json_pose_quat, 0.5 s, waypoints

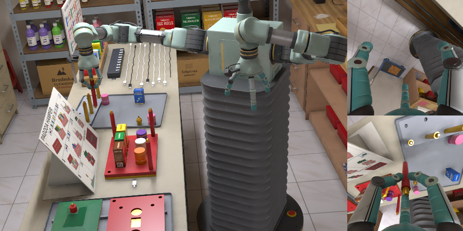R 343 -591 221, 0 0 -100, -93 37 0, 12, tips 0 -13 146, 13 7 146, -13 7 146. L 420 160 330, 0 0 -100, 0 -100 0, 142, tips 0 82 147, 71 -41 147, -71 -41 147. Base. Camera 1868 693 1124, -76 -44 -49, -46 88 -8
{"right": {"position": [0.343, -0.591, 0.221], "rotation": [0.002, -0.560, 0.828, 0.001], "gripper": 0.012, "thumb": [0.000, -0.013, 0.146], "index": [0.013, 0.007, 0.146], "middle": [-0.013, 0.007, 0.146]}, "left": {"position": [0.420, 0.160, 0.330], "rotation": [0.002, -1.000, 0.000, 0.000], "gripper": 0.142, "thumb": [0.000, 0.082, 0.147], "index": [0.071, -0.041, 0.147], "middle": [-0.071, -0.041, 0.147]}, "base": [0.000, 0.000, 0.000]}

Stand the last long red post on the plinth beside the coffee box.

{"right": {"position": [0.346, -0.590, 0.221], "rotation": [0.000, -0.560, 0.828, 0.001], "gripper": 0.000, "thumb": [0.000, 0.001, 0.139], "index": [-0.007, -0.003, 0.134], "middle": [0.006, -0.002, 0.135]}, "left": {"position": [0.423, 0.161, 0.329], "rotation": [0.001, -1.000, 0.000, 0.001]}, "base": [0.109, 0.054, 0.076]}
